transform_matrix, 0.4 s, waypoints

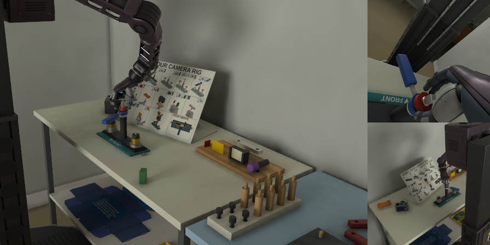R 334 -128 149, 0 1 -100, -87 49 1, 36, tips 13 15 104, 20 63 105, 5 64 105, -8 33 54, -18 33 48. Base. Camera -425 -1440 636, 59 73 -34, 78 -62 3
matrix: -0.493 -0.870 0.000 0.334 -0.870 0.493 0.011 -0.128 -0.010 0.005 -1.000 0.149; gripper: 0.036; thumb: 0.013 0.015 0.104; index: 0.020 0.063 0.105; middle: 0.005 0.064 0.105; ring: -0.008 0.033 0.054; little: -0.018 0.033 0.048
base: 0.000 0.000 0.000

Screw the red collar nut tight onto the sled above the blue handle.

matrix: 0.333 -0.943 -0.004 0.335 -0.943 -0.333 -0.001 -0.129 0.000 0.004 -1.000 0.150; gripper: 0.030; thumb: 0.013 0.020 0.104; index: 0.020 0.058 0.105; middle: 0.005 0.059 0.105; ring: -0.008 0.034 0.055; little: -0.017 0.032 0.051
